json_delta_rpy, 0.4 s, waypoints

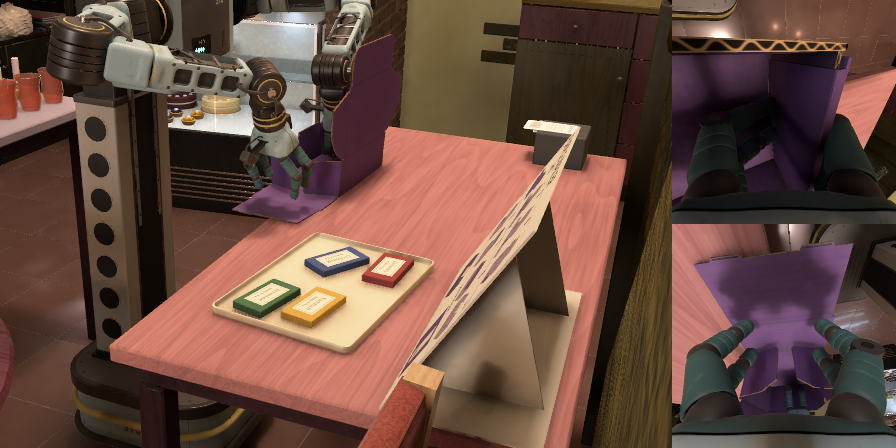R 387 -208 830, 1 35 -94, -99 15 5, 62, tips 18 -39 131, 19 40 131, -19 42 132, -19 -40 131. L 398 114 804, 3 45 -89, 5 89 45, 3, tips 19 6 129, 19 -13 125, -19 -13 125, -19 6 129. Base. Camera 1004 -1540 1366, -33 86 -39, 93 37 3

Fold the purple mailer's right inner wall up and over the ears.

{"right": {"position": {"x": 7.3, "y": 66.8, "z": -19.3}, "rotation": {"roll": -5.2, "pitch": -1.8, "yaw": 5.3}, "grip": 0.68, "thumb": {"thumb_x": 0.0, "thumb_y": -9.4, "thumb_z": 0.0}, "index": {"index_x": 0.0, "index_y": 8.3, "index_z": -0.2}, "middle": {"middle_x": 0.0, "middle_y": 6.7, "middle_z": -0.3}, "ring": {"ring_x": 0.0, "ring_y": -8.3, "ring_z": -0.3}}, "left": {"position": {"x": -0.1, "y": 0.2, "z": -6.1}, "rotation": {"roll": 1.7, "pitch": 0.1, "yaw": -0.1}, "grip": 0.00, "thumb": {"thumb_x": -0.1, "thumb_y": -21.8, "thumb_z": -14.1}, "index": {"index_x": 0.0, "index_y": 19.4, "index_z": -8.3}, "middle": {"middle_x": 0.0, "middle_y": 19.3, "middle_z": -8.1}, "ring": {"ring_x": 0.0, "ring_y": -32.7, "ring_z": -25.4}}}
